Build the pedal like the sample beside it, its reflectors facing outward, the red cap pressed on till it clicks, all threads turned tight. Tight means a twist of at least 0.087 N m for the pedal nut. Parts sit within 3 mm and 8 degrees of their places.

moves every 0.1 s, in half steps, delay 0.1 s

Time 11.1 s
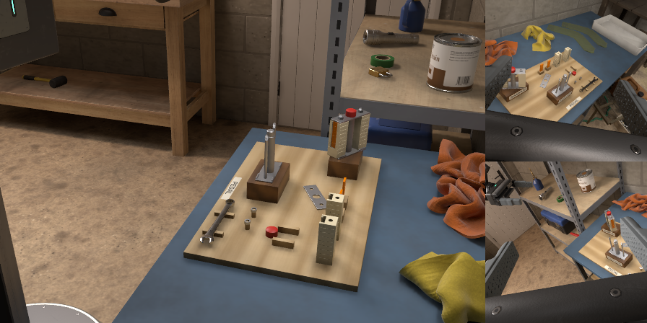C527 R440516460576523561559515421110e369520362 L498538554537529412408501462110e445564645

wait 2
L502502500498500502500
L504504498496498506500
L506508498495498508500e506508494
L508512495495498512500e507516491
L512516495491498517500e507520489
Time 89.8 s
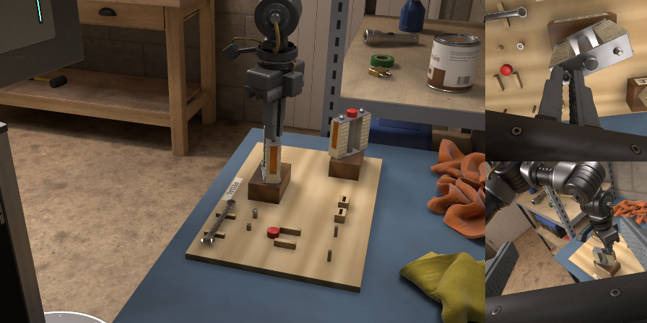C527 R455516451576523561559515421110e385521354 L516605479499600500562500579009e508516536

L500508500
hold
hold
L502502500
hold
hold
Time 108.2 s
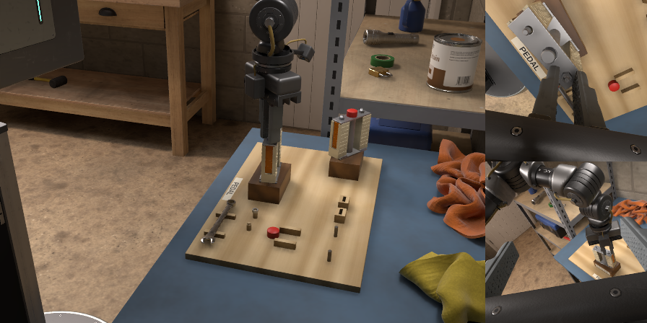C527 R455516451576523561559515421110e385521354 L515607479500600500559500419016e508516536

L500498500500376500500e502506502
L498500500500376500500e500498500
L500500500500376500500
L500500500500376500500e498494498
L500500502500376500500e498496498
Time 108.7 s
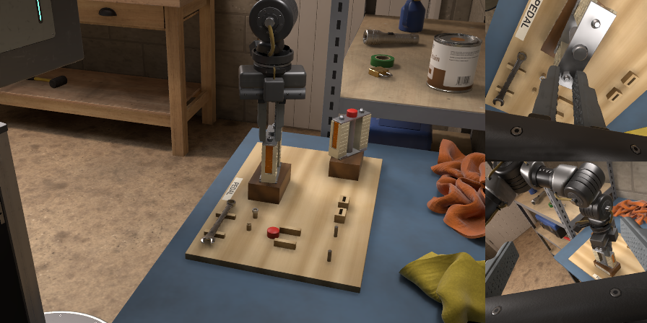C527 R455516451576523561559515421110e385520354 L515607479500600500599500516016e509516536

L498498500500384500484
L498500500500424500500
L500500502500470500500
hold
hold
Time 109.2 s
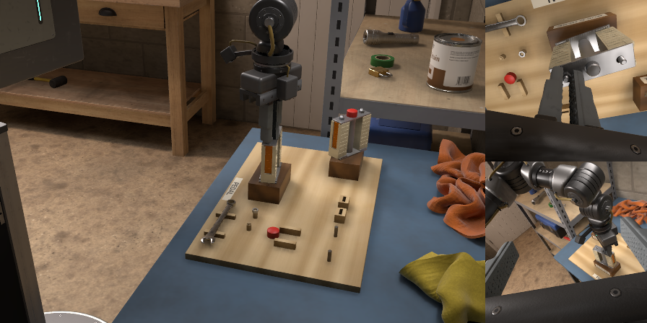C527 R455516451576523561559515421110e385521354 L514607479500600500568500573009e509517537

hold
L500500500500508500500
L500500500500548500500
L500500500500592500500e494482494
L500500500500618500500
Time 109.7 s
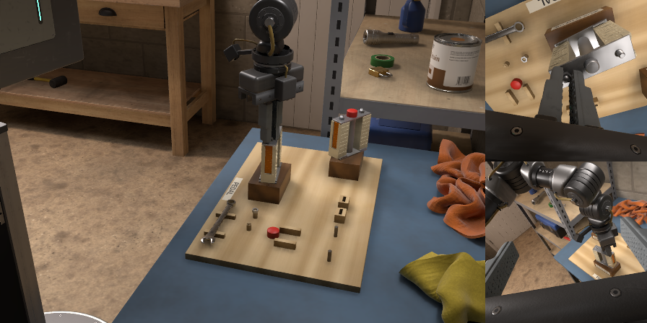C527 R455516451576523561559515421110e385521354 L514607479500600500582500557009e509517537

L500500500500624500500
L500500500500624500500e491476491
L500500500500622500500
L500500500500622500500
L500500500502622500500e489476489
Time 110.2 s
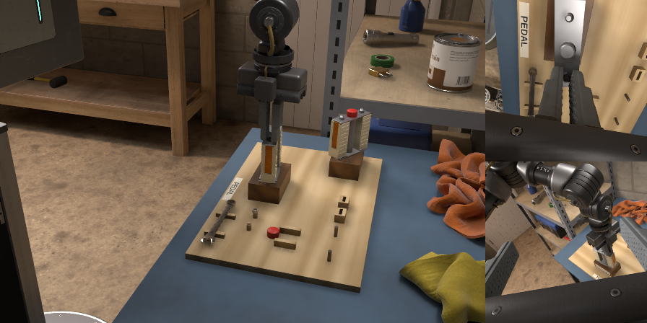C527 R455516451576523561559514421110e385520354 L515607479500600500589500454009e507511535

L500500500500624500500e493486492
L500500500500624500500
L500500502500624500500e502506502
L500500502500624498500
L500500502500624500500e500500500
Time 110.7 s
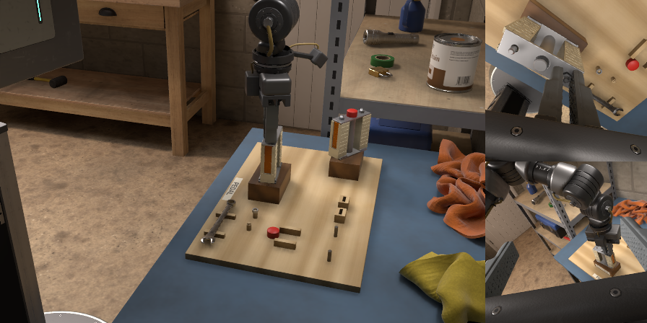C527 R455516451576523561559515421110e385521354 L514607479500600500500500400009e505508534

L500500500500624500500e500500500
L500500500500622500500
L500500500500624500500e500500500
L500500502500624500500
L500500502500624500500e502504504
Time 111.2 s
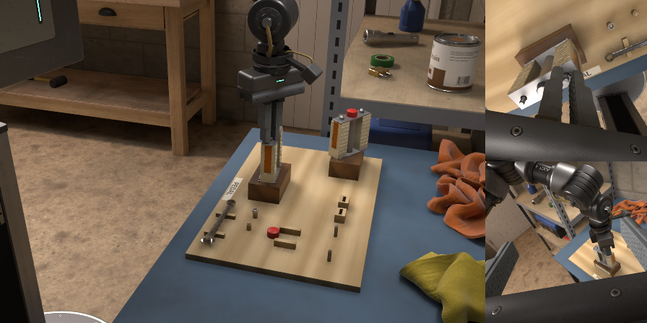C527 R455516451576523561559515421110e385521354 L514607479500600500411500454009e505508533

L500500502500624500500
L500502500500622500500e502504502
L502500502500624500500
L500500502500626500500e502506502
L500500502500626500500
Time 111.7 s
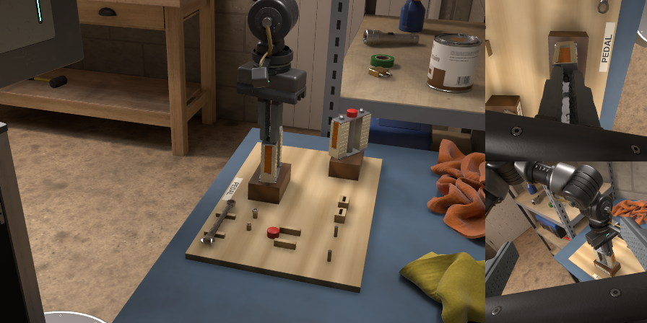C527 R455516451576523561559515421110e385521354 L514607479500600500418500558009e505508534

L500502500500614500500
L502500502500574500500
L502500502500530500510
L502500500500506500507
hold
